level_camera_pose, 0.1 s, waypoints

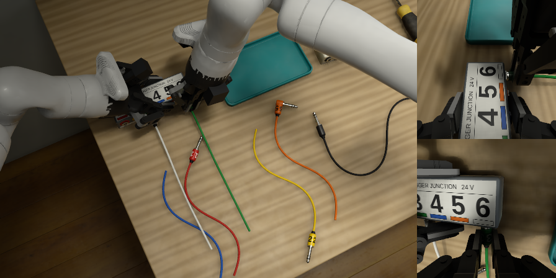R 1 843 362, -23 97 -11, 87 26 42, 11. L -65 849 380, 69 64 33, 43 0 -90, 53. Camera 885, 4 95 32, 100 -4 0
R500711341477597489587526542011 L484712345569564533543500410053

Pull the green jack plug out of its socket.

R500711340477597488587526542000 L484712345569564534544501410043
